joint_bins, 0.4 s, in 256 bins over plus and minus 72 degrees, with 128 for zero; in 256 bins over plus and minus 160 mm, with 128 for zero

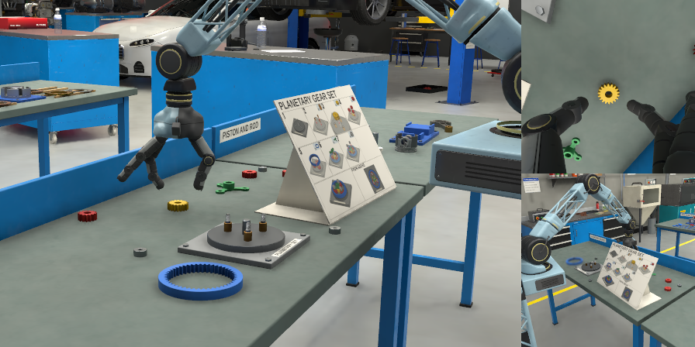R joints -18 49 -4 86 4 45 -21, 791 206 929, 0 0 -100, 83 55 0, 67, tips 0 -47 176, 30 125 157, 0 44 178, -30 125 157. Torso joints 566. Camera -345 1546 1351, 55 -81 -22, -82 -57 3

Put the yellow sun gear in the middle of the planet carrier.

130 132 131 128 126 124 121 96 128 132 128 128 128 128 128 124 128 128 128 128 128
